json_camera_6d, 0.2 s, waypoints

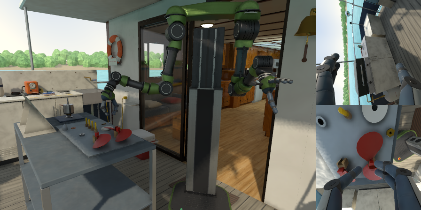R -307 52 1239, 13 99 4, 76 -13 64, 28, tips 0 -23 146, 12 22 146, -12 22 147. L 534 -37 831, -2 54 -84, 1 84 54, 126, tips 0 75 145, 12 -74 147, -12 -74 147. Base. Camera 456, 0 -98 -20
{"right": {"position": [-0.307, 0.052, 1.239], "rotation": [-0.637, 0.054, 0.769, 0.759, -0.127, 0.638], "gripper": 0.028, "thumb": [0.000, -0.023, 0.146], "index": [0.012, 0.022, 0.146], "middle": [-0.012, 0.022, 0.147]}, "left": {"position": [0.534, -0.037, 0.831], "rotation": [-1.000, -0.006, 0.019, 0.005, 0.840, 0.543], "gripper": 0.126, "thumb": [0.000, 0.075, 0.145], "index": [0.012, -0.074, 0.147], "middle": [-0.012, -0.074, 0.147]}, "base": [0.000, 0.000, 0.000]}

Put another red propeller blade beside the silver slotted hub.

{"right": {"position": [-0.257, 0.086, 1.210], "rotation": [-0.626, 0.165, 0.762, 0.754, -0.123, 0.646], "gripper": 0.028, "thumb": [0.000, -0.023, 0.146], "index": [0.012, 0.021, 0.146], "middle": [-0.012, 0.022, 0.147]}, "left": {"position": [0.534, -0.037, 0.831], "rotation": [-1.000, -0.007, 0.019, 0.004, 0.839, 0.543], "gripper": 0.126, "thumb": [0.000, 0.075, 0.145], "index": [0.012, -0.074, 0.147], "middle": [-0.012, -0.074, 0.147]}, "base": [0.000, 0.000, 0.000]}
